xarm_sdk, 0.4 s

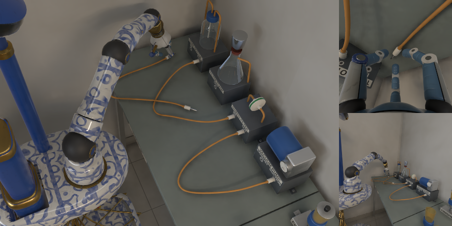R 577 432 52, 31 2 -95, -22 97 -5, 35, tips 0 -25 146, 22 12 146, -22 13 146. Base. Camera 9 -750 1440, 26 51 -82, 91 -40 4
arm.set_servo_cartesian([576.8, 431.7, 51.9, -177.1, 17.7, -166.4])
arm.set_gripper_position(209)
arm.move_thumb(0.0, -25.3, 146.4)
arm.move_index(21.8, 12.5, 146.4)
arm.move_middle(-22.5, 12.9, 146.0)
base.move(0.0, 0.0, 0.0)

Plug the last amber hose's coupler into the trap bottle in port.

arm.set_servo_cartesian([578.5, 443.5, 24.1, -177.1, 18.6, -164.5])
arm.set_gripper_position(204)
arm.move_thumb(0.0, -25.5, 146.2)
arm.move_index(21.6, 12.7, 147.1)
arm.move_middle(-21.6, 12.3, 146.9)
base.move(-0.1, 0.0, 0.0)
